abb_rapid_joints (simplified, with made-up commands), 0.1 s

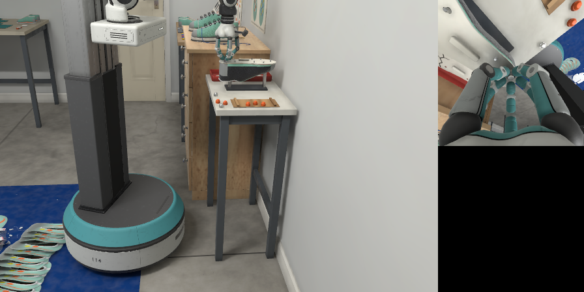R joints -29 25 121 0 33 -164, 453 223 976, 0 0 -100, -97 -23 0, 19, tips 0 -18 147, 17 -6 146, 10 14 146, -11 14 146, -17 -5 146. Torso joints 772. Camera 830 -1531 1379, -20 88 -43, 97 23 3
MoveAbsJ [-28.8,24.6,121.4,0.2,33.5,-164.4], v10, fine, tool0;
g_MoveTo 19.3;
Set_thumb [0.0,-17.6,146.6];
Set_index [16.5,-5.6,146.4];
Set_middle [10.3,14.3,146.3];
Set_ring [-10.5,14.2,146.2];
Set_little [-16.9,-5.5,146.4];
Set_torso [771.7];

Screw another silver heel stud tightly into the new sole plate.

MoveAbsJ [-28.8,24.7,121.2,0.1,33.6,-166.6], v10, fine, tool0;
g_MoveTo 19.2;
Set_thumb [0.0,-17.5,146.6];
Set_index [17.0,-4.9,146.4];
Set_middle [10.6,14.6,146.5];
Set_ring [-10.7,14.2,146.2];
Set_little [-17.0,-5.5,146.4];
